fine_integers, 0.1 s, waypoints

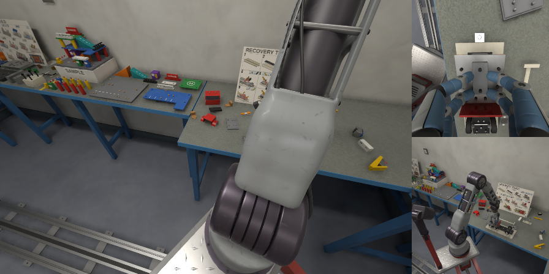R 433 -431 878, 0 0 -100, 51 -86 0, 21, tips 18 -19 146, 18 19 146, -18 18 146, -18 -19 146. Base. Camera 259 134 1400, 48 -48 -73, -71 -70 0
43295,-43117,87760,-30243,-8346,-15,2138,1844,-1859,14579,1842,1879,14551,-1842,1840,14550,-1842,-1900,14559,0,0,0

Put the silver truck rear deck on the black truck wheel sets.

43313,-43105,87801,-30233,-8570,-36,2320,1845,-1951,14572,1842,1979,14551,-1842,1940,14550,-1842,-2000,14559,8,-4,-2
